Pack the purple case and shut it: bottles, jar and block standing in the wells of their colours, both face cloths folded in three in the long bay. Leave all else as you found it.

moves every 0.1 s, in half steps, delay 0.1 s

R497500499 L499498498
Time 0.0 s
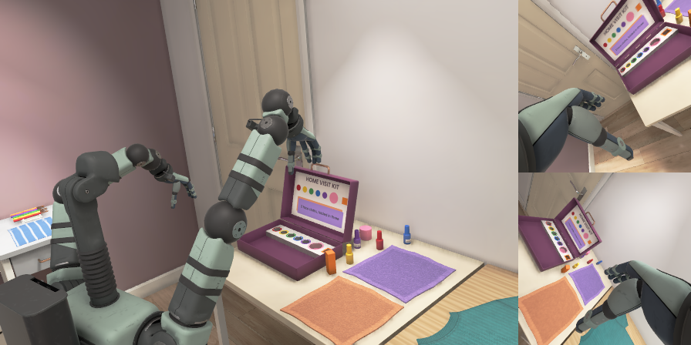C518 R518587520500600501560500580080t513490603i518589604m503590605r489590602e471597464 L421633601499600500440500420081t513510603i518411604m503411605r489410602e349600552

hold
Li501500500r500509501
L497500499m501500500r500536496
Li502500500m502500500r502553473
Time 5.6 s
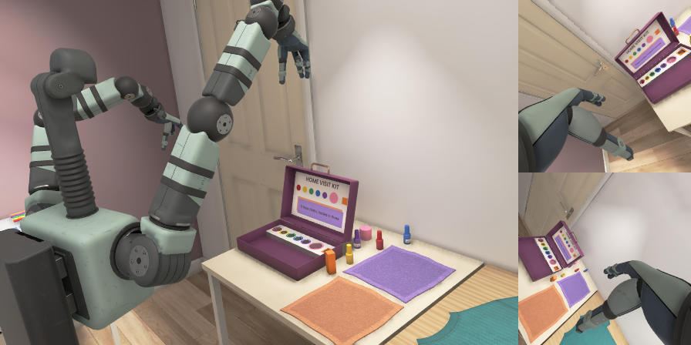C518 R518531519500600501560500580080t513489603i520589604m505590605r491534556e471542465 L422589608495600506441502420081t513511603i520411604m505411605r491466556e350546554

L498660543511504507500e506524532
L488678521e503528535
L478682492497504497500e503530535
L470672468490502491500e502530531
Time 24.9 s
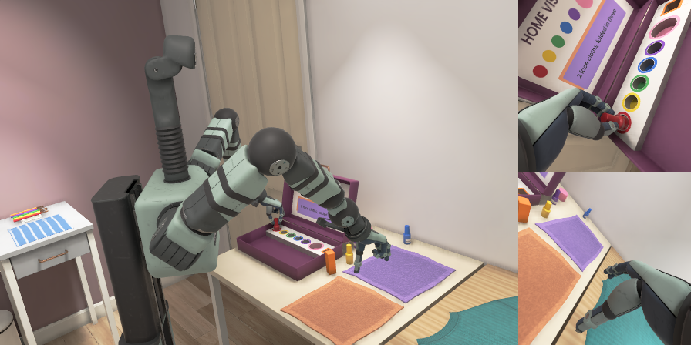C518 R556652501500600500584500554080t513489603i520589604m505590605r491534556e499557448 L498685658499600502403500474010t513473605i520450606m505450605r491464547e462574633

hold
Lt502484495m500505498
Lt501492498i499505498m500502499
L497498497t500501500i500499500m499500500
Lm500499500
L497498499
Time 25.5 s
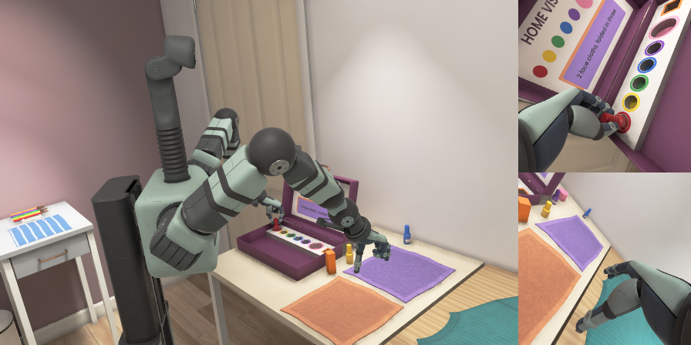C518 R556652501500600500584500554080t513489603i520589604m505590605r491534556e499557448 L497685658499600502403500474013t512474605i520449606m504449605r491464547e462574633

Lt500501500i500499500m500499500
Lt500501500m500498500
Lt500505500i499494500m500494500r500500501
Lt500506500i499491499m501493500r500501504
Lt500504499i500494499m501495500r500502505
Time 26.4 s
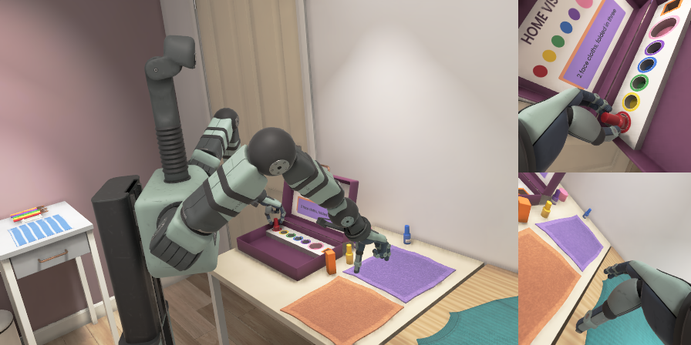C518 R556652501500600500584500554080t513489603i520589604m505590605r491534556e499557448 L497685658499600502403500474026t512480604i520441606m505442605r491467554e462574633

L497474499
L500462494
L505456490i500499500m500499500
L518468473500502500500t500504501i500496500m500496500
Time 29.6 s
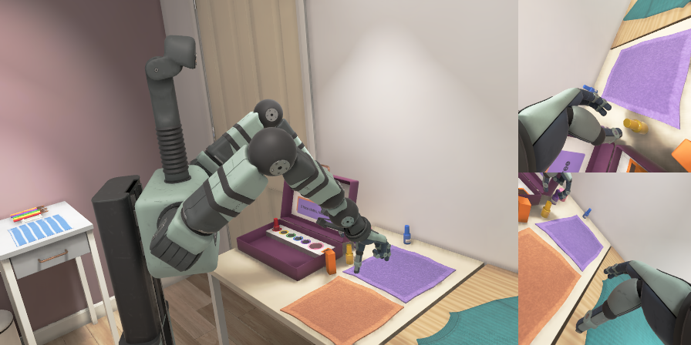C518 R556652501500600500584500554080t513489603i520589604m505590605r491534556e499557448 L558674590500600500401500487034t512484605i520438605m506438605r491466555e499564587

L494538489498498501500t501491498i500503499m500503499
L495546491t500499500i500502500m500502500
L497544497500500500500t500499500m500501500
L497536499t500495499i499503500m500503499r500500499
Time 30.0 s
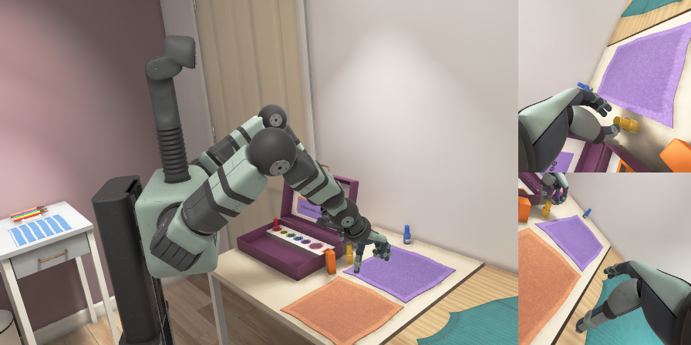C518 R556652501500600500584500554080t513489603i520589604m505590605r491534556e499557448 L558681588500600500401500486024t513477604i520441605m505440605r491466555e503569587

L497524499t500501500i500501500m500501500r500500501
L497512499r500500501
hold
hold
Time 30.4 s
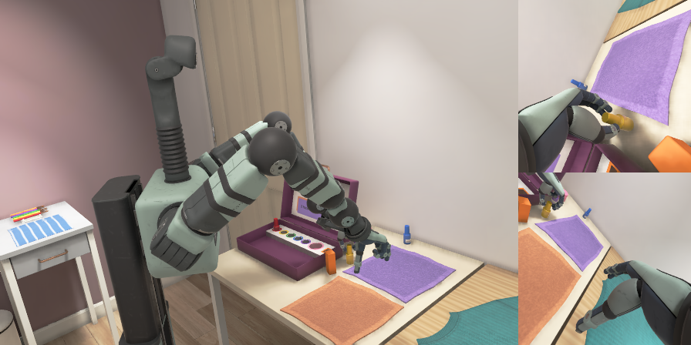C518 R556652501500600500584500554080t513489603i520589604m505590605r491534556e499557448 L558687588500600500401500486023t513477604i520442605m506442605r491466555e505574587

Lt500499500i500502500m500502500
Lt500496500i500505500m500505500
hold
Lt500496500i500505500m500505500
Lt500497500i500505500m500505500
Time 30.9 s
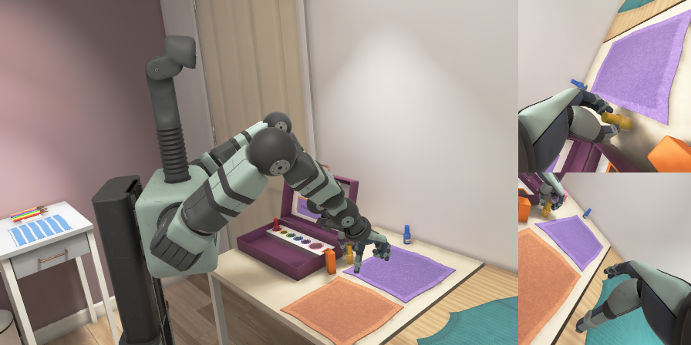C518 R556652501500600500584500554080t513489603i520589604m505590605r491534556e499557448 L558687588500600500401500486018t513476604i520446605m506445605r491466556e505574587

Lt500497500i500505500m500505500
Lt500501500i500501500m500505500
Lm500505500
Lt500497499i499503499m500501499
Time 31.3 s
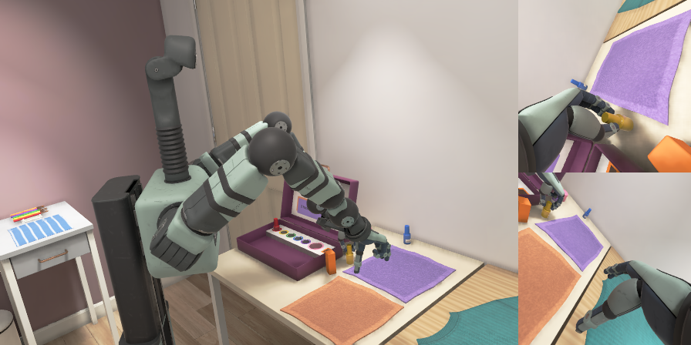C518 R556652501500600500584500554080t513489603i520589604m505590605r491534556e499557448 L558687588500600500401500486013t513475605i520449606m506451606r491466556e505574587

Lt501490498i499506499m500502499r500500499
Lt501487497i499506498m499503498r500500497
Li499506498
Li499507498m500504498
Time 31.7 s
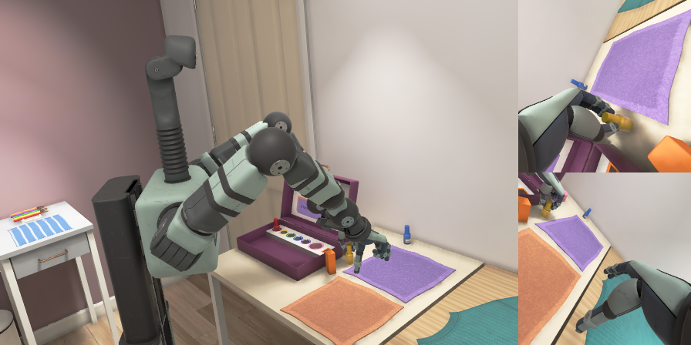C518 R556652501500600500584500554080t513489603i520589604m505590605r491534556e499557448 L558687588500600500401500486010t512474604i520450606m505452605r491466555e505574587

Lm500504498r500500498
Lr500500498
hold
Lr500500498
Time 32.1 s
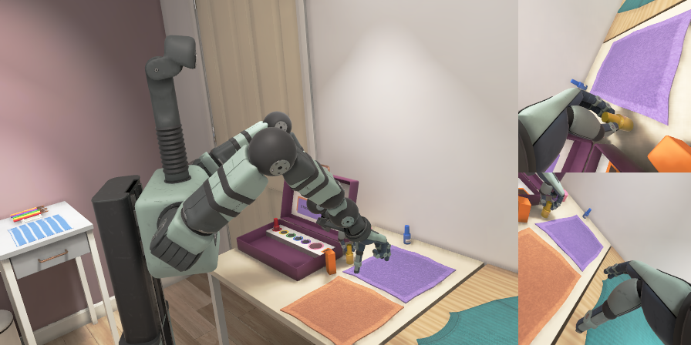C518 R556652501500600500584500554080t513489603i520589604m505590605r491534556e499557448 L558687588500600500401500486010t512473604i521450606m505452605r491466551e505574587

hold
Lt502489496i498508497r500499498
Lr500499498
Lt502488496m500504498r500499498
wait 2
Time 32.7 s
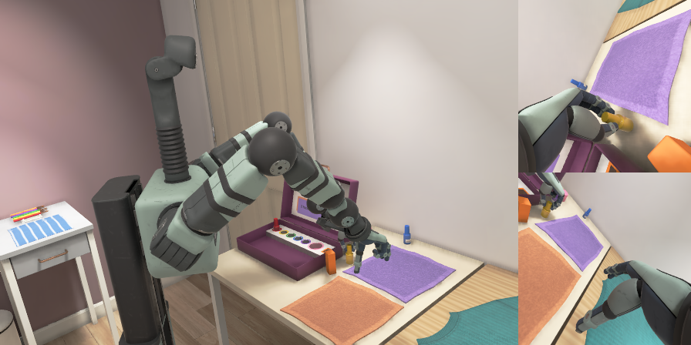C518 R556652501500600500584500554080t513489603i520589604m505590605r491534556e499557448 L558687588500600500401500486010t512473604i520450606m505452605r491465548e505574587

Lr500499499
Li498508497
hold
Lt502487496i498509497
hold
L497498499m500505498
L497484499t503486496
L497464499
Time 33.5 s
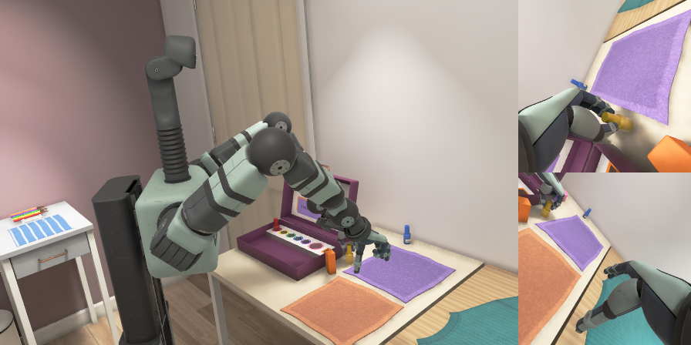C518 R556652501500600500584500554080t513489603i520589604m505590605r491534556e499557448 L558687588500600500401500486010t512473604i520450606m505452605r491464547e505574587

L488440502
L473422509500502500500
L453424524500504500500
L434442541499504498500
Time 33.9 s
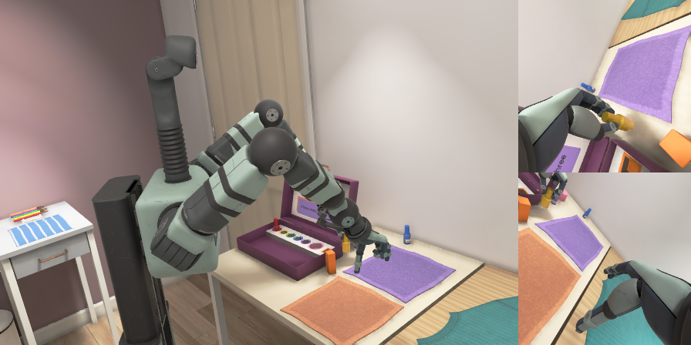C518 R556652501500600500584500554080t513489603i520589604m505590605r491534556e499557448 L553672591500600500401500488010t513473604i520450606m506452605r491464547e496561589

L423466560
L420488575
L420506588498500501500
L423516591
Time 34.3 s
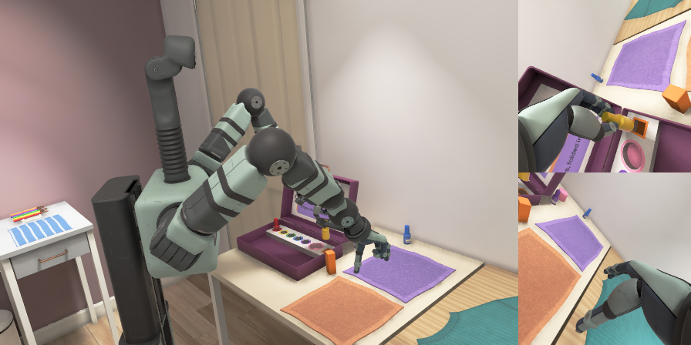C518 R556652501500600500584500554080t513489603i520589604m505590605r491534556e499557448 L538668604501600500401501488010t513473604i520450606m506452605r491464547e487555599

L426520593
L426520593499498498500
L428518592
L428514594e443524557
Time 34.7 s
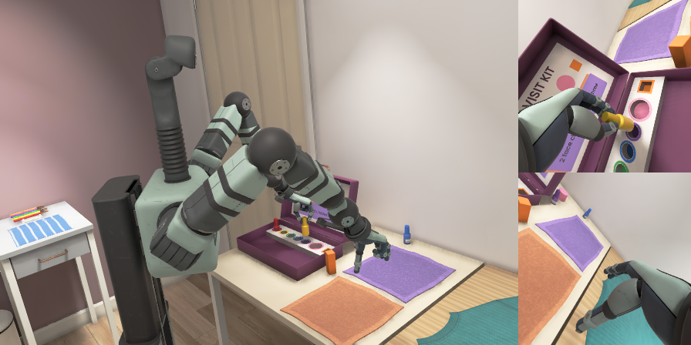C518 R556652501500600500584500554080t513489603i520589604m505590605r491534556e499557448 L520673627502600498401501487010t513473604i520450606m506452605r491464547e471561620

L430510593
L431510591500498500500t502486496i498510496e470524531
L443512574e492526522
L462516549e496524518
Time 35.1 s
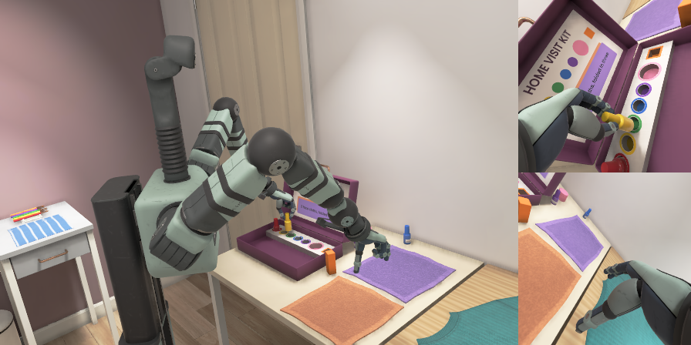C518 R556652501500600500584500554080t513489603i520589604m505590605r491534556e499557448 L507675645502600498401501487010t513473604i520450606m506452605r491464547e464564626

L480512523e496520514
L492506507e498510507
Le501504502
hold
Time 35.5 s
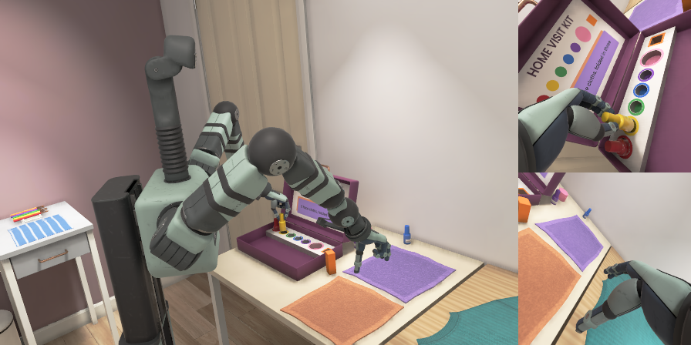C518 R556652501500600500584500554080t513489603i520589604m505590605r491534556e499557448 L504677650501600498401501487010t513473604i520450606m506452605r491464547e463568629

hold
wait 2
L499496498
hold
hold
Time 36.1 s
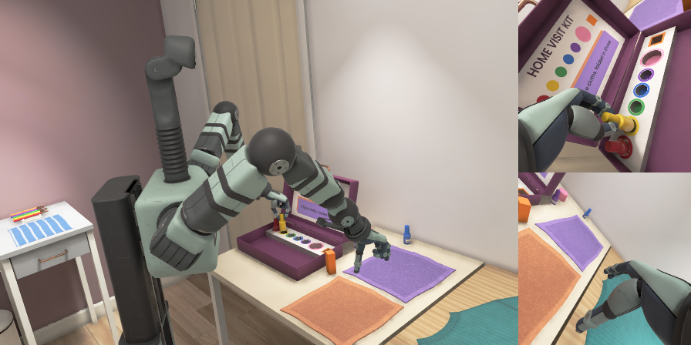C518 R556652501500600500584500554080t513489603i520589604m505590605r491534556e499557448 L504677650501600498401501487010t513473604i520450606m506452605r491464547e463568629

hold
L499500498502500499500
L499502498504500501500
L499506498504500501500
L499506498
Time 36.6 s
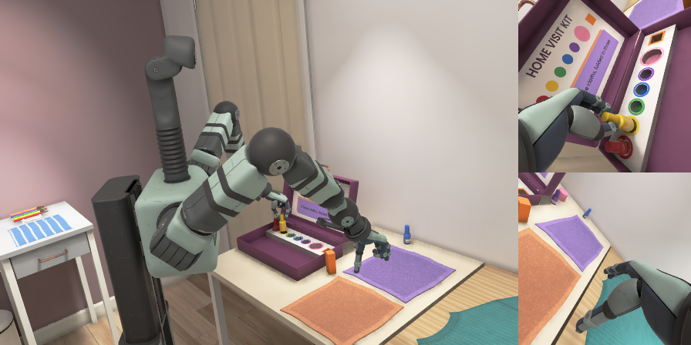C518 R556652501500600500584500554080t513489603i520589604m505590605r491534556e499557448 L504678650501600500401501487010t513473604i520450606m506452605r491464547e464568629

L499508498502500499500
L497510499
L497510499
L499508498
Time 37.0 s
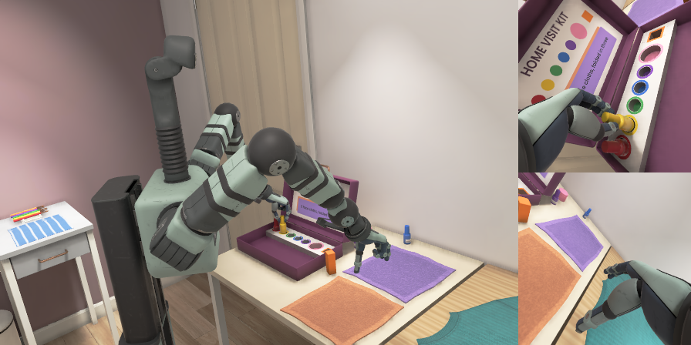C518 R556652501500600500584500554080t513489603i520589604m505590605r491534556e499557448 L504680650501600501401501487010t513473604i520450606m506452605r491464547e464570630

L499508498
L497510499
L497510499
L497508499
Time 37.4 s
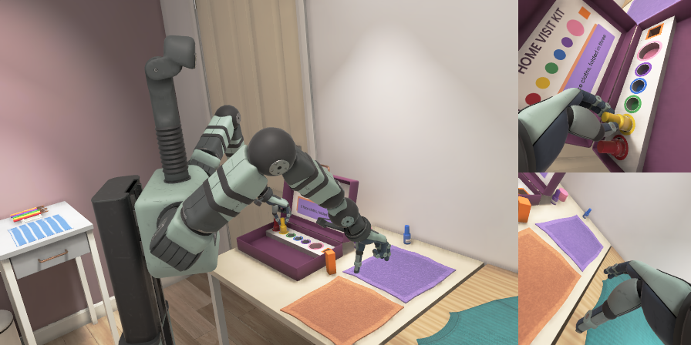C518 R556652501500600500584500554080t513489603i520589604m505590605r491534556e499557448 L504683650501600501401501487010t513473604i520450606m506452605r491464547e464572631

L499508496
L499510496
L497510499
L497508499
